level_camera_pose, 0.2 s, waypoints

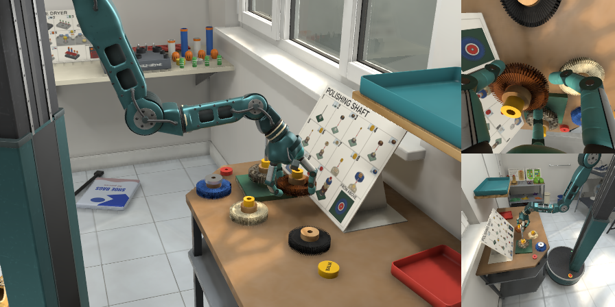R 146 652 1259, 11 99 11, -95 7 32, 88, tips 0 -65 152, 24 14 149, -55 32 152. Base. Camera 749, 0 40 91, 100 0 0
R537663565511599511405507532088t500500500i500500500m500500500 B500500500

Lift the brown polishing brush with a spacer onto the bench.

R537674564512599511406508532073t500520500m529488497
